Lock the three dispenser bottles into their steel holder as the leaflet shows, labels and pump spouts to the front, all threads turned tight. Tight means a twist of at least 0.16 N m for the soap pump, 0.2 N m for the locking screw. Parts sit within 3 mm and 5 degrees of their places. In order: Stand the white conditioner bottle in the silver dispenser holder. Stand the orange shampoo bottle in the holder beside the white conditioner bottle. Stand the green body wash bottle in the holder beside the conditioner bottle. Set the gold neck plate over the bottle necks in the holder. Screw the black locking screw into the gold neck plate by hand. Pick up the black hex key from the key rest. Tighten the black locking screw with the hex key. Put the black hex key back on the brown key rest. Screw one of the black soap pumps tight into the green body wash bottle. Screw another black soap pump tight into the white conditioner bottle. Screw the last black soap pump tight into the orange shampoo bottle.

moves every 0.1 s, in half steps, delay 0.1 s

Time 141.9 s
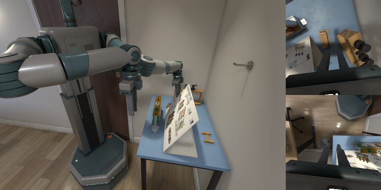C529 R488594377500600500531500595027e416528331 L575635497515599506548487587025e504552436

L547334527495500513500e563394543
L546336529495500513500e563396552
Re503500499 L546340532494500511500e560398557
L545344531494500511500e556402564
L541358529495500509500
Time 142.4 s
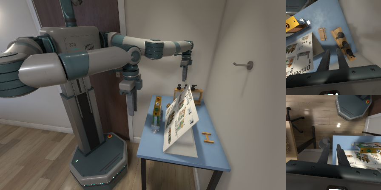C529 R488594377500600500531500595027e416527331 L585602502506600503549494587025e516531445

L534376525495500509500
L525402520
L517432516498500504500
L509458509
L503478504499500502500
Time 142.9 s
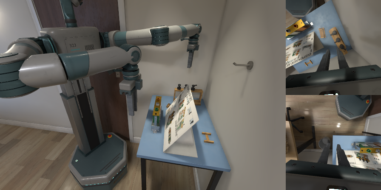C529 R488594377500600500531500595027e416528331 L592578507501600500549499587025e524516456

hold
hold
hold
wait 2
L496498498
hold
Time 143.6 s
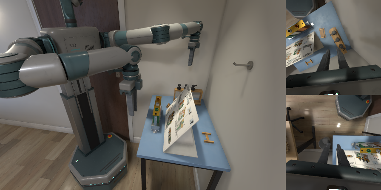C529 R488594377500600500531500595027e416528331 L593576507500600500549500587025e525514457

R497498501
hold
hold
B500500497
B500500488
B499500475
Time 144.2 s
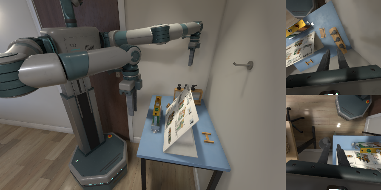C529 R487594377500600500532500595027e416528331 L593576506500600500550500587025e525515457

L495496497 B499499462
B499499450
B499499440
B498499432
B498498426
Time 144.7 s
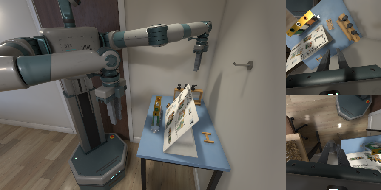C529 R468594360500600500547500588027e393528328 L594576470500600500564500577025e519514436

B498499422
B498499420
B498499421
B499498426
B499499432
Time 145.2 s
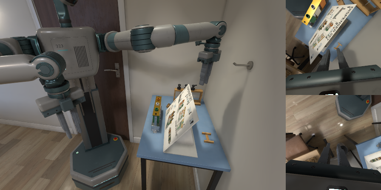C529 R430594342500600500570500572027e349528332 L581576412500600500583500556025e500515401

B499499440
B498499450
B499499462
B499500475
hold
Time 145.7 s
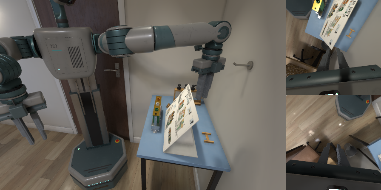C529 R402594336501600500582499557027e319528342 L564576377500600500592500540025e481515379

hold
hold
hold
hold
hold
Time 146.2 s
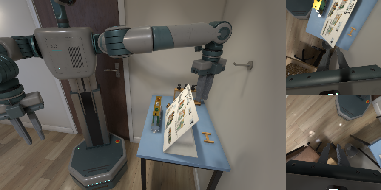C529 R402594336500600500582500557027e316528343 L564576376500600500592500539025e479515378

L498500514500494500521
L501504530500486500500
L503510558500470500500
L506514586500456500500
L509520618500440500500
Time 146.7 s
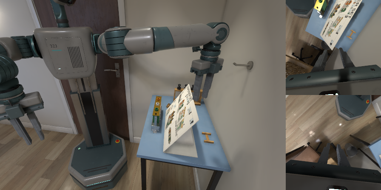C529 R402594336500600500582500557027e317528343 L564577381500600500588500548046e480515378

L510526642500430500500
L511530658500422500500e545522515
L512532664502418500500e556520522
L510530664502416500500
L510530664502416500500
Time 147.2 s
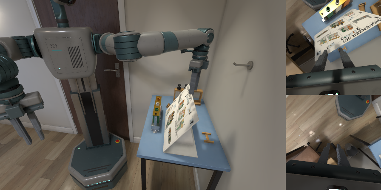C529 R402594336500600500582500557027e317528343 L567583410500600499552501585046e487519380

L510530664502418500500
L510532664502418500500
L510532664500418500500
L509532663500418500500
L511532662500418500500
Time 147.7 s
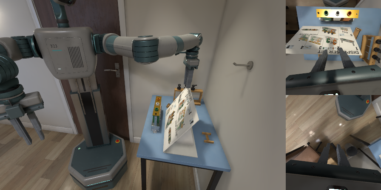C529 R402594336500600500582500557027e317528343 L569590444500600499496501600046e503523388

L512532664502416500500
L514532664502416500500
L516534664502416500500
L517536661500418500500
L521540661500418500500
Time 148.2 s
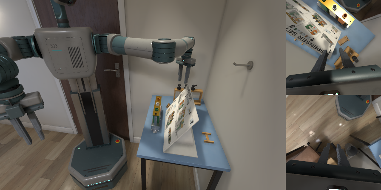C529 R402594336500600500582500557027e316528343 L572598477500600500441500580046e523528405

L525542658500418500500
L527546656502418500500
L527550646502422498500
L525554632502430498500
L520558598500448498500
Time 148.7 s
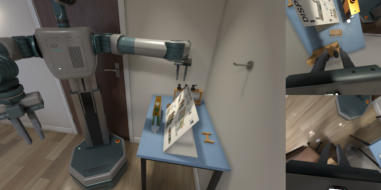C529 R402594336500600500582500557027e316528343 L578608508499600500406499535046e540532431

L512562565500466498500
L505556532
L500542512
L499522504502498498500
hold
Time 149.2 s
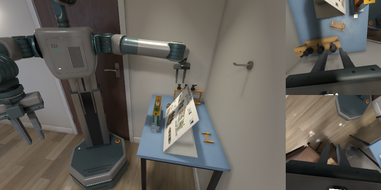C529 R402594336500600500582500557027e316528343 L580619519500600499401500516046e546536444

hold
hold
L498504500
L498512500
L498526500
L498538500500502500500
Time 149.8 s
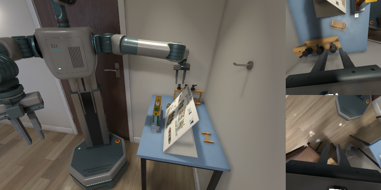C529 R402594336500600500582500557027e316528343 L580621519500600500401500515046e546537444

L498546500
L498548500
L500540500500500500500
L498528502
hold
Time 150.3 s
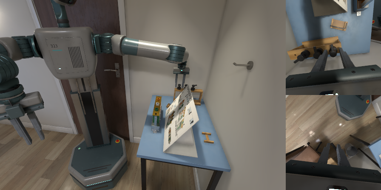C529 R402594336500600500582500557027e316528343 L580630519500600500401500516046e546540445

hold
hold
L498498500
L498498500500500500460
L498498500500500500460
L498498500500500500460
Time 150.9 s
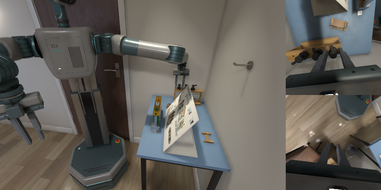C529 R402594336500600500582500557027e316528343 L580632519500600500401500516034e546541446

L498498500500500500490
L498498500500500500490
L498498502500500500490
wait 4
L498486500
L498468500
L498436500
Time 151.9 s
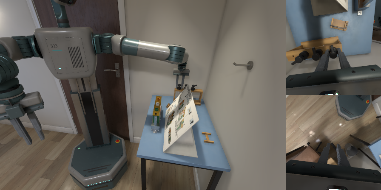C529 R402594336500600500582500557027e316528343 L581631519500600500401500516032e546541446

L496408501
L496380501
L496364501
L493370497498504500500
L486390488498508500500
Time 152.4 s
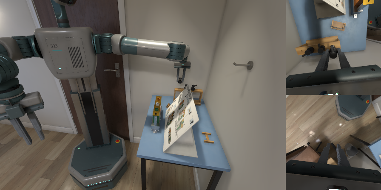C529 R402594336500600500582500557027e316528343 L581613519500600500401500516032e545535443

L467420461498522500500
L446444430500538500500
L423462399500556500500
L408472379500568502500
L400480368500574502500
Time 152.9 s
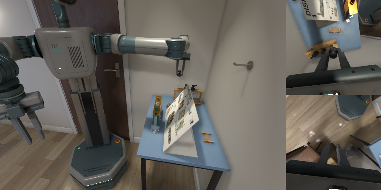C529 R402594336500600500582500557027e316528343 L574597509501600500406501534032e541530431

L398484364500576502500
L396488365500576502500
L396488365500576502500
L395488363501576504500
L395488363499578504500
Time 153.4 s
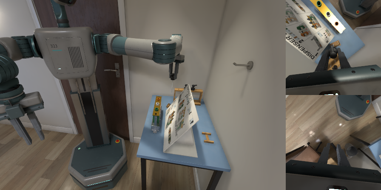C529 R402594336500600500582500557027e317528343 L554593481501600501436500577032e521529404

L395488363499578504500
L396488365498576502500
L400492370500574502500
L406496377500568502500
L419510397500558502500
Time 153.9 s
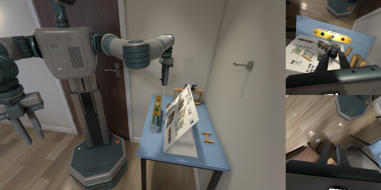C529 R402594336500600500582500557027e317528343 L534591453501600500484500599032e490527381

L437522421498546500500
L460530454498528500500
L480530477
L493520493
L498510500500502500500
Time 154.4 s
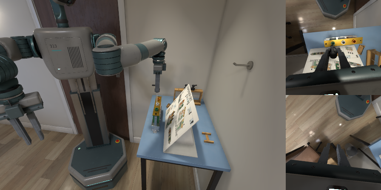C529 R401594336500600500582500557027e317528343 L522595437500600500514500599032e468530373

hold
hold
hold
L500508502
L501522504
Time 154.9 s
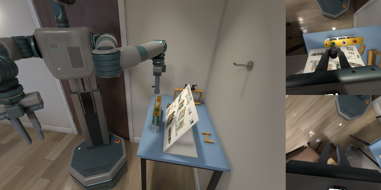C529 R402594336500600500582500557027e317528343 L522597437500600500515500599032e467531373

L501546504
L501566504
L498582502498500500500
L498590502
L498590502
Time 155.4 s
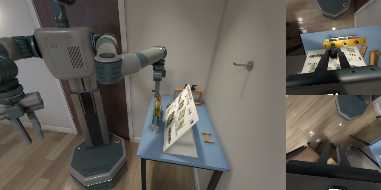C529 R402594336500600500582500557027e317528343 L522607437500600500515500599032e467539374

L498586502
L498568502
L498548502
L498526502
L498512500500500500500
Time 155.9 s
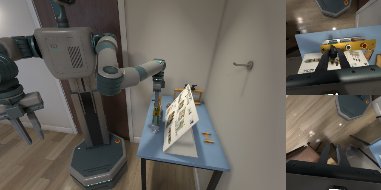C529 R402594336500600500582500557027e317528343 L522623437500600500515500599032e466551375

hold
hold
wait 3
L500498502
L502498502
hold
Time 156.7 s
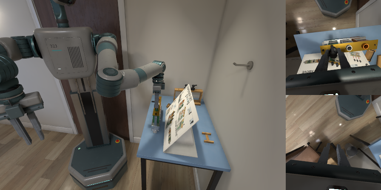C529 R402594336500600500582500557027e317528343 L522625437500600500515500599032e465552375

hold
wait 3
L498502502
L498506502
L499510504
L498512502
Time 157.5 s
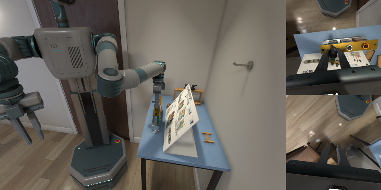C529 R402594336500600500582500557027e317528343 L523625437500600500515500599032e466553376

L498512502
L498510502
L498508502
L498508502
L500508502
